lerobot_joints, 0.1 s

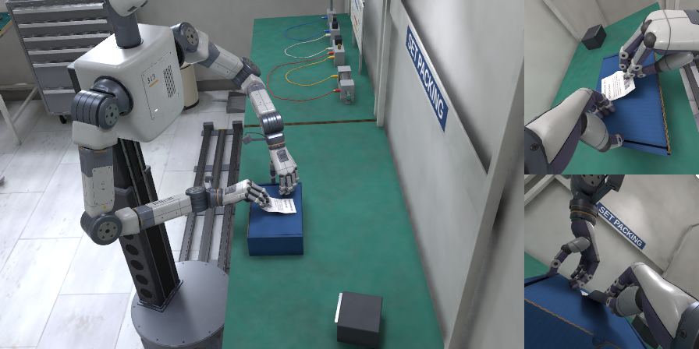R joints -3 22 -60 99 81 39 -70, 420 31 930, 76 31 -57, 53 22 82, 0, tips 13 40 123, 21 48 125, 3 52 126, -11 42 118, -27 49 109. L joints 22 46 -54 112 41 -56 16, 424 134 903, -14 -2 -99, -77 63 10, 45, tips 15 -17 124, 21 -76 126, 4 -78 125, -12 -78 122, -28 -79 109. Torso joints 860. Base. Camera 994 -1134 2064, -35 70 -62, 92 39 -7
{"right_j1.pos": -2.6, "right_j2.pos": 21.5, "right_j3.pos": -59.6, "right_j4.pos": 98.7, "right_j5.pos": 81.1, "right_j6.pos": 39.4, "right_j7.pos": -69.6, "right_grip.pos": 0, "right_thumb_x.pos": 13.3, "right_thumb_y.pos": 39.7, "right_thumb_z.pos": 123.3, "right_index_x.pos": 20.9, "right_index_y.pos": 48.5, "right_index_z.pos": 124.9, "right_middle_x.pos": 3.1, "right_middle_y.pos": 52.0, "right_middle_z.pos": 125.6, "right_ring_x.pos": -11.1, "right_ring_y.pos": 41.6, "right_ring_z.pos": 118.2, "right_little_x.pos": -27.2, "right_little_y.pos": 48.9, "right_little_z.pos": 109.4, "left_j1.pos": 22.1, "left_j2.pos": 45.8, "left_j3.pos": -53.8, "left_j4.pos": 112.0, "left_j5.pos": 41.4, "left_j6.pos": -55.8, "left_j7.pos": 16.5, "left_grip.pos": 47, "left_thumb_x.pos": 15.2, "left_thumb_y.pos": -16.9, "left_thumb_z.pos": 124.3, "left_index_x.pos": 20.9, "left_index_y.pos": -76.5, "left_index_z.pos": 125.5, "left_middle_x.pos": 4.4, "left_middle_y.pos": -77.6, "left_middle_z.pos": 125.2, "left_ring_x.pos": -12.1, "left_ring_y.pos": -77.9, "left_ring_z.pos": 122.0, "left_little_x.pos": -27.6, "left_little_y.pos": -79.3, "left_little_z.pos": 108.9, "t1.pos": 860.5, "forward.pos": 0.0, "left.pos": 0.0, "turn_left.pos": 0.0}

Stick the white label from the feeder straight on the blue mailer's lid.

{"right_j1.pos": -2.0, "right_j2.pos": 20.7, "right_j3.pos": -57.5, "right_j4.pos": 101.7, "right_j5.pos": 86.2, "right_j6.pos": 36.6, "right_j7.pos": -75.4, "right_grip.pos": 0, "right_thumb_x.pos": 17.4, "right_thumb_y.pos": 57.7, "right_thumb_z.pos": 116.3, "right_index_x.pos": 20.7, "right_index_y.pos": 41.3, "right_index_z.pos": 121.8, "right_middle_x.pos": 4.2, "right_middle_y.pos": 47.3, "right_middle_z.pos": 123.3, "right_ring_x.pos": -12.4, "right_ring_y.pos": 46.0, "right_ring_z.pos": 120.9, "right_little_x.pos": -27.2, "right_little_y.pos": 48.9, "right_little_z.pos": 109.4, "left_j1.pos": 22.1, "left_j2.pos": 45.7, "left_j3.pos": -53.9, "left_j4.pos": 111.7, "left_j5.pos": 41.6, "left_j6.pos": -55.7, "left_j7.pos": 16.3, "left_grip.pos": 48, "left_thumb_x.pos": 15.3, "left_thumb_y.pos": -16.4, "left_thumb_z.pos": 124.4, "left_index_x.pos": 20.8, "left_index_y.pos": -76.7, "left_index_z.pos": 125.5, "left_middle_x.pos": 4.4, "left_middle_y.pos": -79.1, "left_middle_z.pos": 125.8, "left_ring_x.pos": -12.1, "left_ring_y.pos": -77.7, "left_ring_z.pos": 122.0, "left_little_x.pos": -27.8, "left_little_y.pos": -79.8, "left_little_z.pos": 108.8, "t1.pos": 860.9, "forward.pos": 0.0, "left.pos": 0.0, "turn_left.pos": 0.0}
